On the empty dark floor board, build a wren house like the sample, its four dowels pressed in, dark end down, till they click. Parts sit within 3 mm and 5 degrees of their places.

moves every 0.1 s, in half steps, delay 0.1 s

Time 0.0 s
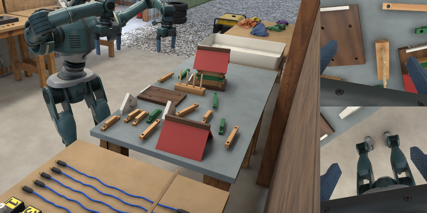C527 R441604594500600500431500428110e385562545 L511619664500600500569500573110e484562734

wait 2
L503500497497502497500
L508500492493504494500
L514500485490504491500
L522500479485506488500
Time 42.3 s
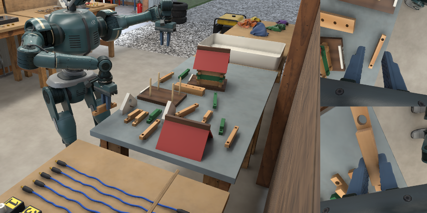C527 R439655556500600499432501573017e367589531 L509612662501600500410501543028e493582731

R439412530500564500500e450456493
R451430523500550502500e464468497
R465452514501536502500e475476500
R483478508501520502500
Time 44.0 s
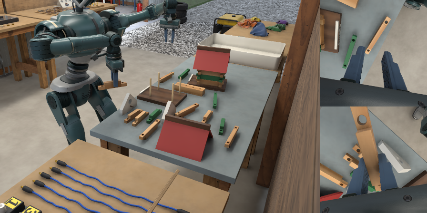C527 R459636569500600498451502587017e405581523 L517612685502600500402501521028e485583751

B532509579
B533509580
B533509580
B532509579
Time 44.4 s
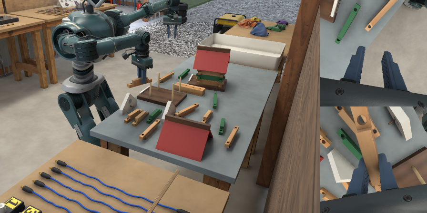C527 R491636584501600498432502573017e449581527 L520612710501600501400501498028e473583767

B530508575
B529508570
B526507563
B523506555
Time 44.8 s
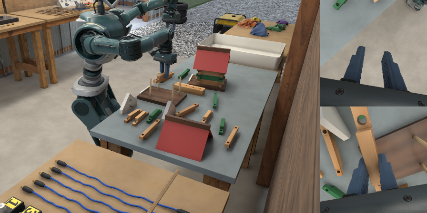C527 R516636604501600498418502557017e486581538 L517612734501600501403501477028e460583778

B518504546
B514503536
B510502525
B506501513
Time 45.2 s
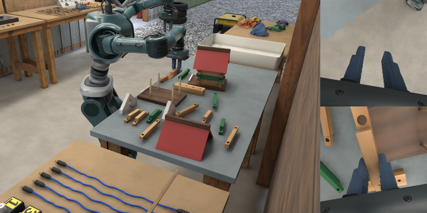C527 R528636618501600499411502546017e505581548 L513612747501600501407501464028e452583783

hold
hold
hold
hold
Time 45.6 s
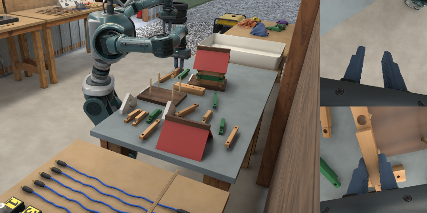C527 R529636619501600499410502545017e506581548 L512612748501600501407501463028e451583783

hold
R501512504
R502526509500498502500
R502534507
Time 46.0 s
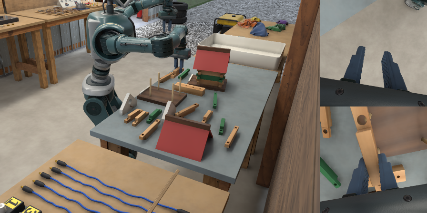C527 R529637620501600499410502545017e506581548 L512612748501600501407501463028e451583783

R501532502
R500518500
R500506500
hold
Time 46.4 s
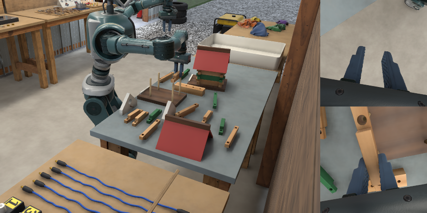C527 R530643621500600498410501544017e507584549 L512612748501600501407501463028e451583783

hold
R500502500
R500506500
R500508502501502502500
R500510502
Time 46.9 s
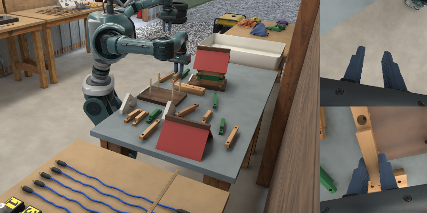C527 R530644621500600499410500544017e507585549 L512612748501600501407501463028e451583783

R500510500
R498510500
R498508500
R500510500
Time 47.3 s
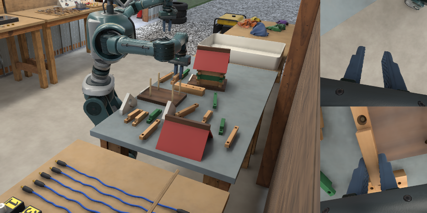C527 R529646621499600499410500544017e507586549 L512612748501600501407501463028e451583783

R500508500
hold
hold
hold
R500522500
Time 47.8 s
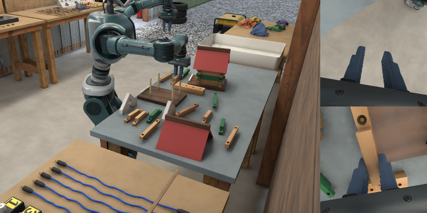C527 R529647621499600499410500544017e508586549 L512612748501600501407501463028e451583783

R500548500
R500564500
R500568500
R500570500
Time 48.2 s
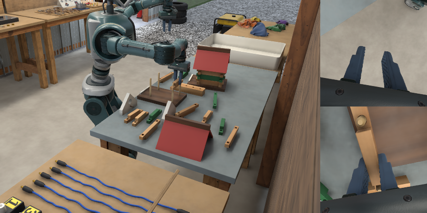C527 R529657621499600499410500544017e508592550 L513612748501600501407501463028e451583783

R500566502e504528507
R500552502e504516507
R500534500
R500526500
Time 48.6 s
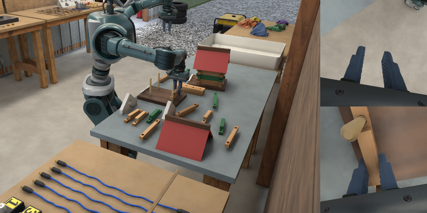C527 R530670621500600499410500544017e509596551 L513612748501600501407501463028e451582783

R500522500
R500512500
hold
hold
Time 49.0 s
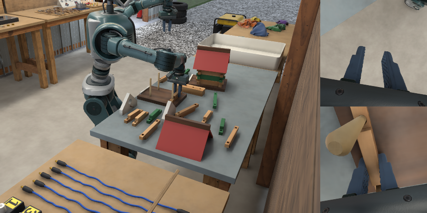C527 R530673621500600499410500544017e509598552 L512612748501600501407501463028e451582783

hold
R500500500
hold
hold
hold
R500500500500500500518
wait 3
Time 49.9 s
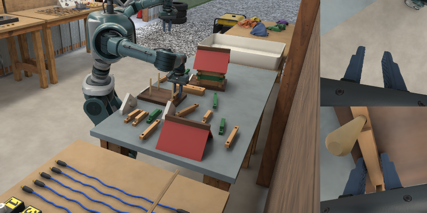C527 R530673621500600499410500544033e509598552 L512612748501600501407501463028e451582783

hold
hold
R500492500
R500470500
R507450489
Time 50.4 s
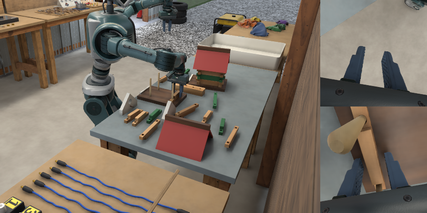C527 R530670621500600499410500544035e509597551 L513612748501600501407501463028e451582783

R527444466
R548452440
R568472420
R577488408
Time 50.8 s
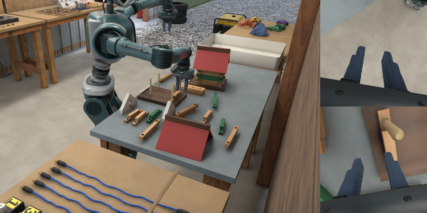C527 R539661610499600499410500544035e504592544 L512612748501600501407501463028e451582783

R581494403
R579496402
R579496402e488496489
R578498404e495498495
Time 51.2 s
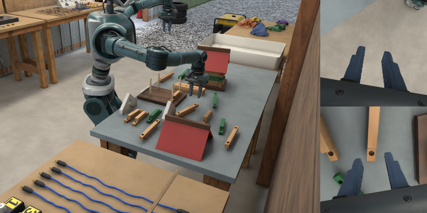C527 R555660589498600499410499545035e500592540 L512612748501600501407501463028e451582783

R575506410499500498500e503502503
R560522427
R535538459
R511540488
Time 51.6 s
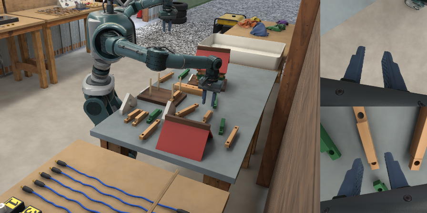C527 R567663574499600499411499545035e501594541 L513612748501600501407501463028e451582783

R500526500
hold
hold
hold
R500522502
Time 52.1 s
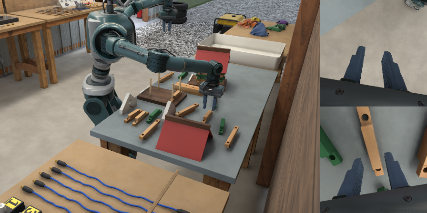C527 R567667574499600499410500544035e501595541 L512612748501600501407501463028e451582783

R501542502500498500500
R500554502
R501548502
R500530502
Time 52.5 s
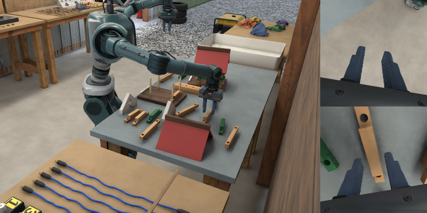C527 R567675574499600499410500544035e503600543 L513612748501600501407501463028e451582783

R500510502
hold
R500500500500500498465
hold
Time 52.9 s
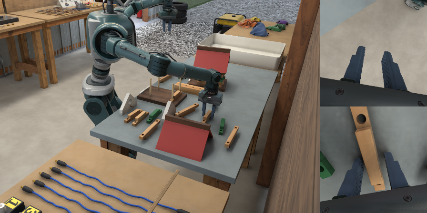C527 R567678575499600499410500544035e503600543 L512612748501600501407501463028e451582783

hold
hold
hold
hold
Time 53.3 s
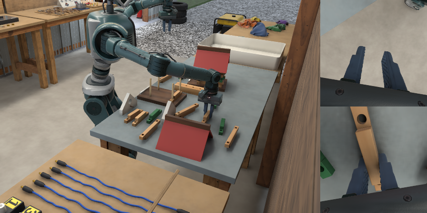C527 R567678574500600499410500544017e502600543 L512612748501600501407501463028e451582783

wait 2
R500476500
R497448503
R486416513
R470402527500500502500
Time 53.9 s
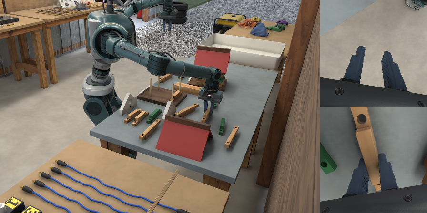C527 R567671575500600499410501544017e501596541 L513612748501600501407501463028e451582783

R449406547
R428424564e482460483
R415444575
R409458580
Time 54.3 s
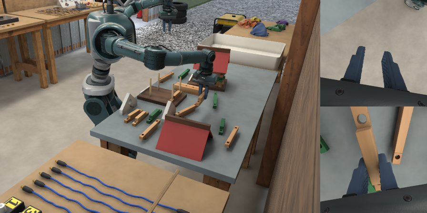C527 R555652586500600499410501544017e497588537 L512612748501600501407501463028e451582783

R407464581
R406466583
R406464583500500502500
R406464583
